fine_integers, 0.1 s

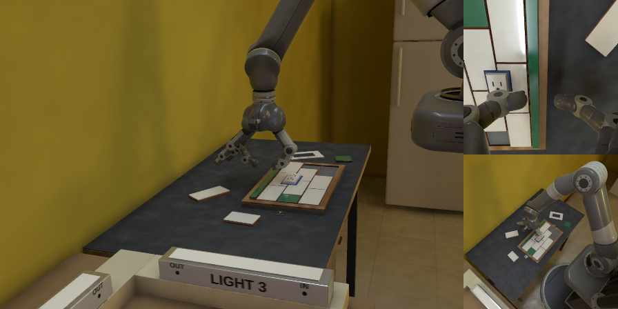R 538 42 55, 2 0 -100, 100 5 2, 36, tips 0 -31 159, 30 123 159, 0 29 160, -30 119 162. Base. Camera 50 1175 462, 44 -85 -29, -89 -45 -5
53762,4242,5469,21597,22643,151,3640,0,-3078,15862,3035,12257,15865,0,2892,16016,-3034,11907,16197,0,0,0

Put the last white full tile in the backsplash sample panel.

56427,7038,5963,22953,21258,144,4521,0,-3558,15831,3034,12333,15791,0,3305,15962,-3034,12301,15849,2,0,0
